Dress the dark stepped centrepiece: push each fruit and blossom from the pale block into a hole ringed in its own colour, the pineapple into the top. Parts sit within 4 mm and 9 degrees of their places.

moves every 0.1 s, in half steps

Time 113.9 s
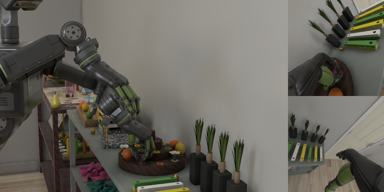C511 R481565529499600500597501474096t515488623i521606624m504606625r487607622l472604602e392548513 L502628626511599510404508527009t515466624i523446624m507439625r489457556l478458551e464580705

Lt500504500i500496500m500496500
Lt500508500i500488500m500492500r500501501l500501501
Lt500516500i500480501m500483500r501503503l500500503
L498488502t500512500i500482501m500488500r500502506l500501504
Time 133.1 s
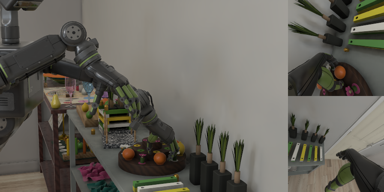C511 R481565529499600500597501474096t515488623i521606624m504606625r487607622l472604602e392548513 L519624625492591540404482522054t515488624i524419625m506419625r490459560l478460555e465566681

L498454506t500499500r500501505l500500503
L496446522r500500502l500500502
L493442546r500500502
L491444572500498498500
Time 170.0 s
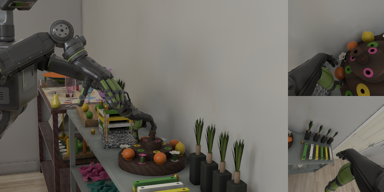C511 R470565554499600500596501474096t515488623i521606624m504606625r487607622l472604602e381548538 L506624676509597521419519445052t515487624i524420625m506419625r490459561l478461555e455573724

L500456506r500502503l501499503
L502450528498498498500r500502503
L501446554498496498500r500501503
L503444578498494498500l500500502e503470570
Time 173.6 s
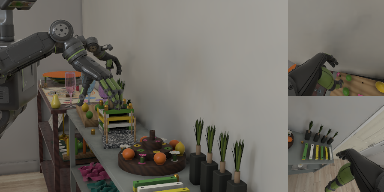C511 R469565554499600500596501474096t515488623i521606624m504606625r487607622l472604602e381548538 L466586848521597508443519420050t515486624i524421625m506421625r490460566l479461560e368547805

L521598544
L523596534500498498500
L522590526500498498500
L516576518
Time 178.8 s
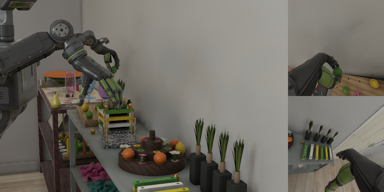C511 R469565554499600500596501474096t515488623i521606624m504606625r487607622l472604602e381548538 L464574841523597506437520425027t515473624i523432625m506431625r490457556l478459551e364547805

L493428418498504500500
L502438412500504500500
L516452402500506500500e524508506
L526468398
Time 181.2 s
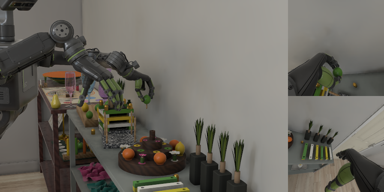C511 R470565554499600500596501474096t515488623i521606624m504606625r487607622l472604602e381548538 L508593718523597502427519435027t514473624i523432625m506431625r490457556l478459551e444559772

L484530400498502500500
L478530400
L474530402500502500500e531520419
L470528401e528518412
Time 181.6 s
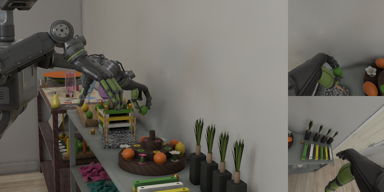C511 R470565554499600500596501474096t515488623i521606624m504606625r487607622l472604602e381548538 L503600696523597502426519436027t514473624i523432625m506431625r490457556l478459551e452564755

L464530401e523510414
L460530403e524486410
L461528413e519470418
L463528425500502500500e513468424
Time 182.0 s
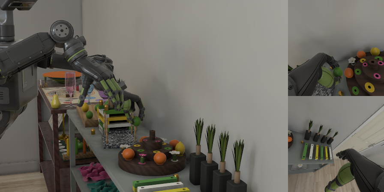C511 R470565554499600500596501474096t515488623i521606624m504606625r487607622l472604602e381548538 L496607676523597502426519436027t514473624i523432625m506431625r490457556l478459551e457562736

L469530443e507478438
L477532464e503494456
L486528484498500500500e498512476
L494524496e498514490
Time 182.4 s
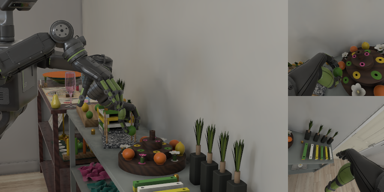C511 R470565554499600500596501474096t515488623i521606624m504606625r487607622l472604602e381548538 L492614668524597502426519436027t514473624i523432625m506431625r490457556l478459551e458560726

L498516502e498510496
L498510502
L498502502
hold
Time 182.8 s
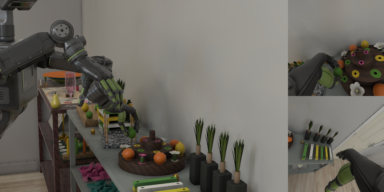C511 R470565554499600500596501474096t515488623i521606624m504606625r487607622l472604602e381548538 L492616668523597502425519436027t514473624i523432625m506431625r490457556l478459551e458562726

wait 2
Lt504472489i498514495
hold
L498498506
Lt503470488i498516495m500514495
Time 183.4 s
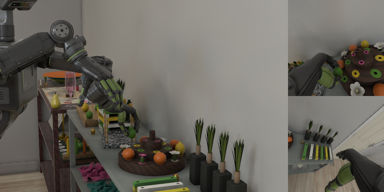C511 R470565554499600500596501474096t515488623i521606624m504606625r487607622l472604602e381548538 L492616668523597502425519436027t515473624i523432625m506431624r490457556l478459551e458562727

Lt503468487
Li498517494m500515494
hold
hold
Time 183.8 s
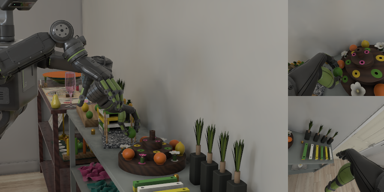C511 R470565554499600500596501474096t515488623i521606624m504606625r487607622l472604602e381548538 L492616669523597502425519436027t515473624i523432625m506431624r490457556l478459551e458562727

L498502500
L496506498
L496508498
L496508498
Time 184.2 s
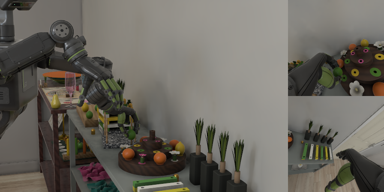C511 R470565554499600500596501474096t515488623i521606624m504606625r487607622l472604602e381548538 L492617668523597502425519436027t515473624i523432625m506431624r490457556l478459551e457563726

L498510498
L498510500
L498510502
L498510502
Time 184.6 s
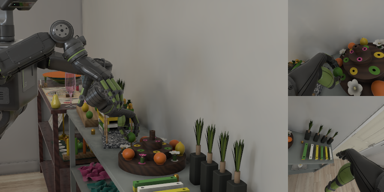C511 R470565554499600500596501474096t515488623i521606624m504606625r487607622l472604602e381548538 L492620668523597502425519436027t515473624i523432625m506431624r490457556l478459551e457564725

L498510502
L498508502
L498508502
L500510504
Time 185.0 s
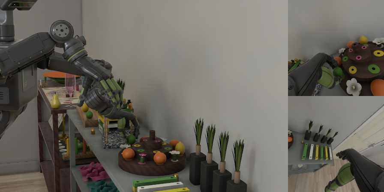C511 R470565554499600500596501474096t515488623i521606624m504606625r487607622l472604602e381548538 L492622668524597502425519436027t515473624i523432625m506431624r490457556l478459551e457566725

L500512504
L498512504
L498512502
L500514502
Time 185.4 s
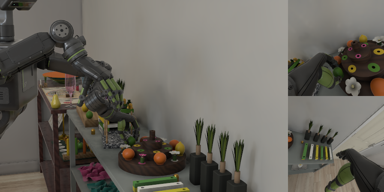C511 R470565554499600500596501474096t515488623i521606624m504606625r487607622l472604602e381548538 L492625668524597502425519436027t515473624i523432624m506431624r490457556l478459551e457567725

L498514502
L498514504
L498512504
L498512502
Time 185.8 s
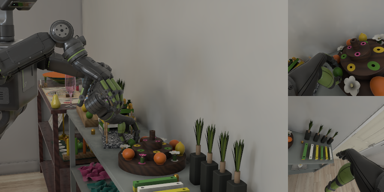C511 R470565554499600500596501474096t515488623i521606624m504606625r487607622l472604602e381548538 L492627668524597501425519436027t515473624i523432624m506431624r490457556l478459551e456569725

L498510502
L498498502500500500500t502467487m500515495
hold
hold
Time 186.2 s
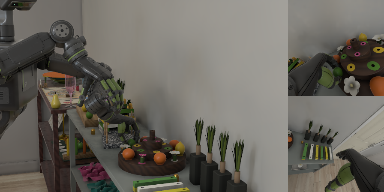C511 R470565554499600500596501474096t515488623i521606624m504606625r487607622l472604602e381548538 L492627668524597502425519436027t514473624i523432624m506431625r490457556l478459551e456569725

hold
hold
hold
Lt502473490i499514496m500513495
L498498504500498500500t501489498i500505499m500505499
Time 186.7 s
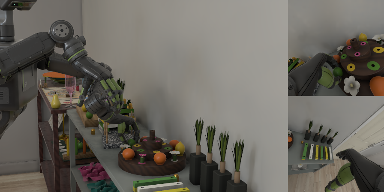C511 R470565554499600500596501474096t515488623i521606624m504606625r487607622l472604602e381548538 L492627668524597502425519436027t514473624i523432624m506431625r490457556l478459551e456569725

Lt500501500i500499500m500499500
Lt500503500i499497500m500497500
Lt500504499i499495500m500495500
L500498502t500509500i500491500m500492500r500502503l501502502
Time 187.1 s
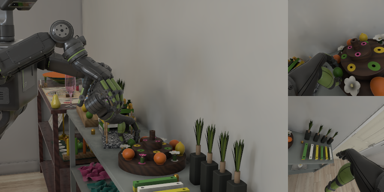C511 R470565554499600500596501474096t515488623i521606624m504606625r487607622l472604602e381548538 L492627668524597502426519436032t514476624i523430625m506428625r490457556l478459551e456569725

L500490502t501508500m500495500r500502506l500502505
L498478502t501504501i501498501m500499501r500500505l500502505
L498464502r500500503
L500454506m500501500r500500502
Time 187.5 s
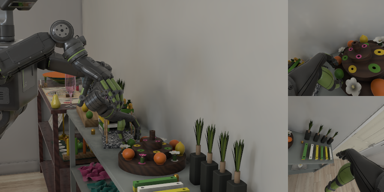C511 R470565554499600500596501474096t515488623i521606624m504606625r487607622l472604602e381548538 L492623668524597502426519436045t515483624i524423626m506423626r490458562l478461556e457567725

L508450526i500501500r500500502l501500502
L513450552r500500502
L519450578r500500502e505444570
L522450592500500502500r500500502l500500502e499434584
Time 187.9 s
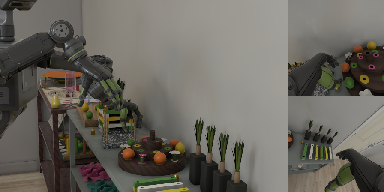C511 R470565554499600500596501474096t515488623i521606624m504606625r487607622l472604602e381548538 L494614675524597502426519436044t515483624i524424626m506424625r490459564l479461558e458559735

L522448600e488442592
L520450600r500501501e480456588
L518454602502500502500r500501501
L516454602
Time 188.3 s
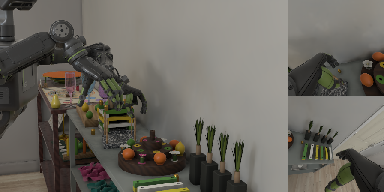C511 R470565554499600500596501474096t515488623i521606624m504606625r487607622l472604602e381548538 L499602699523597502426519436044t515483624i524424626m506424625r490459566l479461560e453549755

L516452604
L512454604e453470581
L510454604502500502500
L506454602
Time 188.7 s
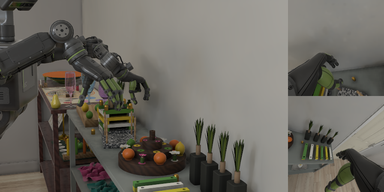C511 R470565554499600500596501474096t515488623i521606624m504606625r487607622l472604602e381548538 L502593721522598503425518436044t515483624i524424626m506424625r490460566l479461560e443543774

L502454604502498502500
L498454604
L494452604502500502500
L488452602502500502500
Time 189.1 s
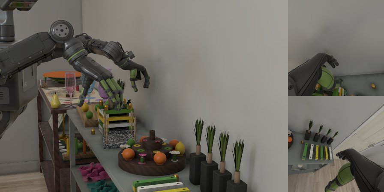C511 R470565554499600500596501474096t515488623i521606624m504606625r487607622l472604602e381548538 L502584740520598504426518436044t515483624i524424626m506424625r490460566l479461560e429541788

L482452600502500502500
L474452602502500502500
L466452597502500504500
L458452595
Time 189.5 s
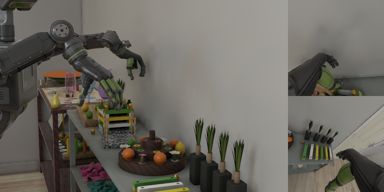C511 R470565554499600500596501474096t515488623i521606624m504606625r487607622l472604602e381548538 L496573764518598505425517436044t515483624i524424626m506424625r490460566l479461560e413542798

L450454591502498504500
L444456587
L439458585502500504500
L433460583502500504500
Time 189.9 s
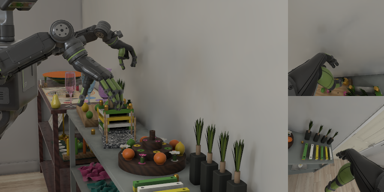C511 R470565554499600500596501474096t515488623i521606624m504606625r487607622l472604602e381548538 L485564783515599506425516436044t515483624i524424626m506424625r490460566l479461560e397544804

L427462579502500504500
L423468577504500504500
L421474575504500504500
L419480573502500504500
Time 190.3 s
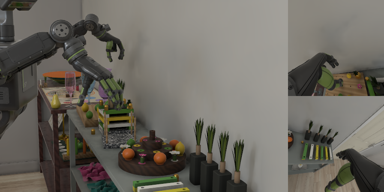C511 R470565554499600500596501474096t515488623i521606624m504606625r487607622l472604602e381548538 L468558800513599508424515437044t515483624i524424626m506424625r490460566l479461560e381549806

L419490575502498504500e436536495
L421504577504498506500
L431526577504500506500
L443550573502500506500
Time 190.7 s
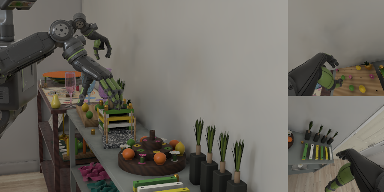C511 R469565554499600500596501474096t515488623i521606624m504606625r487607622l472604602e381548538 L451559816509599510424513436044t515483624i524424626m506424625r490460566l479461560e366557805

L461572563502500506500
L475590552504500506500
L487602538504500504500e456522483
L494606528504500504500e466520485
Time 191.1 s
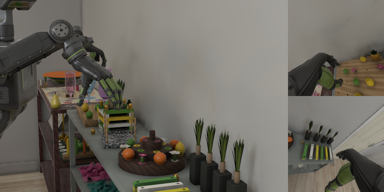C511 R469565554499600500596501474096t515488623i521606624m504606625r487607622l472604602e381548538 L445577828505599511423511437044t515483624i524424626m506424625r490460566l479461560e354562801

L498608518504500506500e478512490
L500608512504498506500e484508492
L502604506504498504500e488508494
L502594504504500504500e496504498
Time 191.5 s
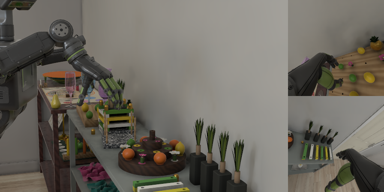C511 R469565554499600500596501474096t515488623i521606624m504606625r487607622l472604602e381547538 L445601831501599514423510436044t515483624i524424626m506424625r490460566l479461560e350564799

L500578502e502502500
L500558500e502502500
L500540500500500500500e502502500
L500528500e500502500
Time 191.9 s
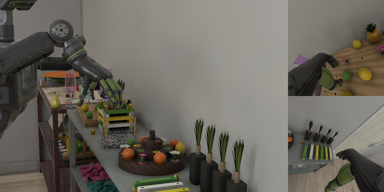C511 R469565554499600500596501474096t515488623i521606624m504606625r487607622l472604602e381548538 L445614831499599515423509437044t515483624i524424626m506424625r490460566l479461560e350565799

L500516498e502502500
L500510500e502502500
L500504500e502502500
Le500500500
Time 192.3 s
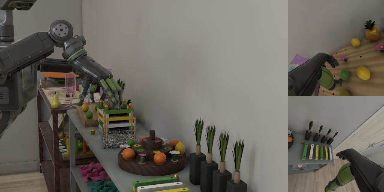C511 R469565554499600500596501474096t515488623i521606624m504606625r487607622l472604602e381548538 L445618831499599515423509437044t515483624i524424626m506424625r490460566l479461560e351565799

hold
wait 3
L502500498
hold
hold
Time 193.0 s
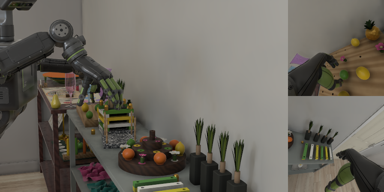C511 R469565554499600500596501474096t515488623i521606624m504606625r487607622l472604602e381548538 L445618831499599515423509437044t515483624i524424626m506424625r490460566l479461560e351565799

L500498498
hold
L500500500
L500508500
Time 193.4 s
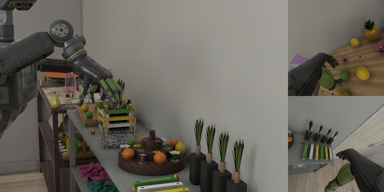C511 R469565554499600500596501474096t515488623i521606624m504606625r487607622l472604602e381548538 L445618831499599515423509437044t515483624i524424626m506424625r490460566l479461560e351565799

L500518500
L500528502
L500534500
L500530500e502512498
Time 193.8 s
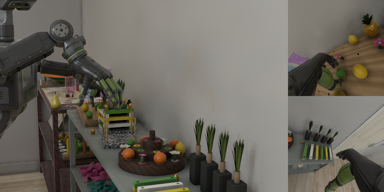C511 R469565554499600500596501474096t515488623i521606624m504606625r487607622l472604602e381548538 L445625831499599515423509437044t515483624i524424626m506424625r490460566l479461560e351565799

L500520500e502510498
L498510500
L500504498
hold
